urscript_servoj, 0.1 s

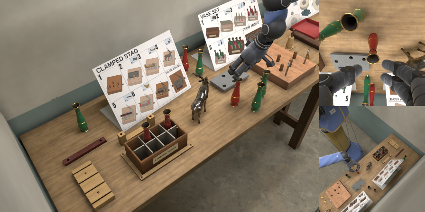R joints 95 67 -121 130 -62 -37 76, 594 -415 994, 36 -12 -93, 32 95 0, 37, tips 0 -31 176, 15 29 178, -15 29 178. Torso joints 892. Base. Camera 280 538 1748, 45 -56 -70, -81 -58 -5
servoj([1.6556, 1.1682, -2.1190, 2.2687, -1.0854, -0.6513, 1.3235])
rq_move(192)
set_thumb([0.000, -0.031, 0.176])
set_index([0.015, 0.029, 0.178])
set_middle([-0.015, 0.029, 0.178])
set_torso([0.892])
set_base([0.000, 0.000, 0.0000])

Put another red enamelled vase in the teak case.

servoj([1.6423, 1.1718, -2.1193, 2.2643, -1.0661, -0.6629, 1.3096])
rq_move(193)
set_base([0.000, 0.000, -0.0004])
